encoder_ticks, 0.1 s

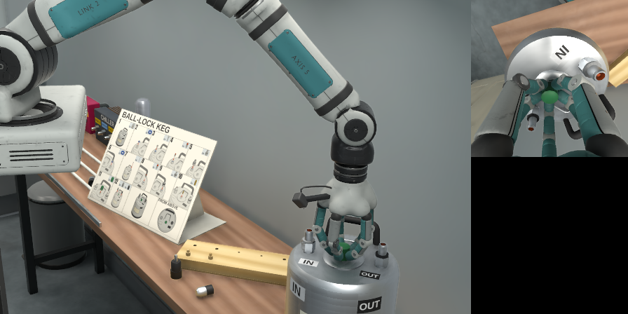R joints 17 53 84 0 43 -64, 645 -180 262, 0 0 -100, 68 73 0, 20, tips 0 -18 145, 18 -6 145, 11 14 146, -11 14 145, -16 -6 145. Torso joints 872. Base. Camera 252 -1190 859, 17 92 -36, 99 -17 2
2244,2647,3004,2048,2541,1319,20,0,-18,145,18,-6,145,11,14,146,-11,14,145,-16,-6,145,872,0,0,2048

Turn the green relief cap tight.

2244,2648,3000,2049,2546,1614,5,0,0,134,-8,3,128,-6,-7,128,5,-6,128,7,1,129,872,0,0,2048
